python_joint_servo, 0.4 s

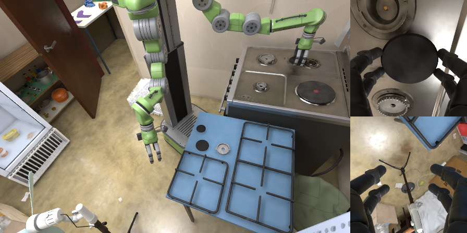R joints 48 -10 40 93 44 -125 17, 387 -536 889, 25 -28 -93, 89 -32 33, 69, tips 18 -43 147, 18 42 147, -18 42 147, -18 -42 147. L joints 33 36 34 31 43 -124 125, 569 509 890, 1 1 -100, 42 -91 0, 86, tips 19 53 147, 18 -49 147, -18 -49 147, -18 52 146. Torso joints 700. Base. Camera 846 -653 1659, -55 34 -76, 68 72 -16
right.servo_j([0.840, -0.178, 0.690, 1.616, 0.765, -2.173, 0.296])
right.gripper.move(0.069)
right.move_thumb(0.018, -0.043, 0.147)
right.move_index(0.018, 0.042, 0.147)
right.move_middle(-0.018, 0.042, 0.147)
right.move_ring(-0.018, -0.042, 0.147)
left.servo_j([0.567, 0.623, 0.594, 0.533, 0.750, -2.160, 2.188])
left.gripper.move(0.086)
left.move_thumb(0.019, 0.053, 0.147)
left.move_index(0.018, -0.049, 0.147)
left.move_middle(-0.018, -0.049, 0.147)
left.move_ring(-0.018, 0.052, 0.146)
torso.move(0.700)
base.move(0.000, 0.000, 0.000)

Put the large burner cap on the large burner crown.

right.servo_j([0.841, -0.178, 0.689, 1.616, 0.764, -2.173, 0.295])
right.gripper.move(0.070)
right.move_thumb(0.018, -0.043, 0.146)
right.move_index(0.018, 0.043, 0.147)
right.move_middle(-0.018, 0.043, 0.147)
right.move_ring(-0.018, -0.043, 0.147)
left.servo_j([0.567, 0.628, 0.621, 0.517, 0.771, -2.195, 2.209])
left.gripper.move(0.071)
left.move_thumb(0.018, 0.047, 0.147)
left.move_index(0.018, -0.035, 0.146)
left.move_middle(-0.018, -0.036, 0.146)
left.move_ring(-0.018, 0.034, 0.146)
